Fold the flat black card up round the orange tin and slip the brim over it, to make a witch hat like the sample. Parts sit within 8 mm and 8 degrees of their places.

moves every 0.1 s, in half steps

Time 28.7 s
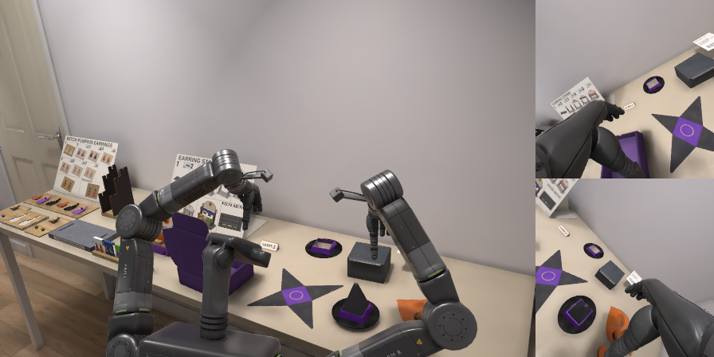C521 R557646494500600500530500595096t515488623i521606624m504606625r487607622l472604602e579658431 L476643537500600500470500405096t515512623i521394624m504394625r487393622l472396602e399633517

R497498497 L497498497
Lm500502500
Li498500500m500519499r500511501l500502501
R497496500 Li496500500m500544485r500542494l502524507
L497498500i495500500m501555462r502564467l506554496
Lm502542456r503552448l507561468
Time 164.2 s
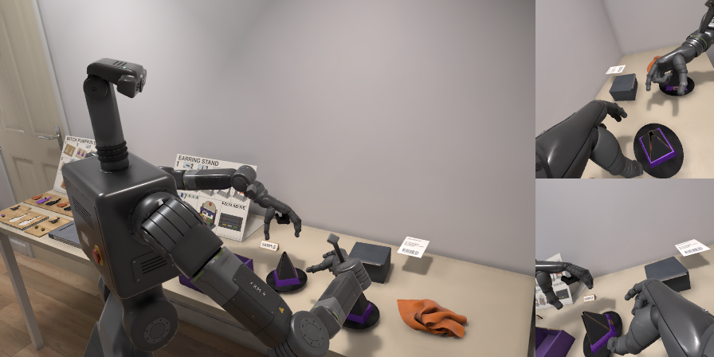C521 R523683532433548556564500577049t515503624i515590626m506544575r490540566l478539560e501654419 L497675565503596473400501490082t515502625i524405626m507404626r490460566l479461560e396634598

hold
hold
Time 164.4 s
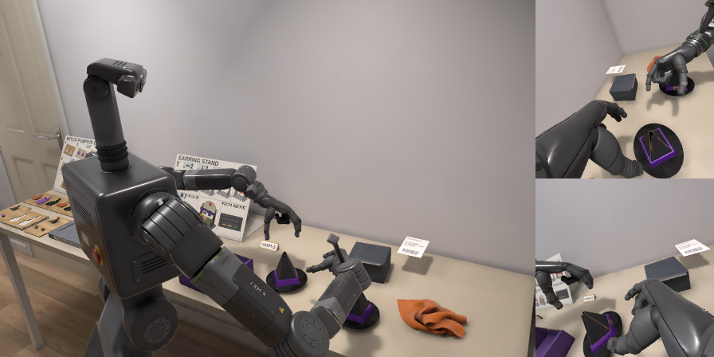C521 R523683532433548556564500577049t515503624i515590626m506544575r490540566l478539560e501654419 L497675565503596473400501490082t515502625i524405626m507404626r490460566l479461560e396634598

done
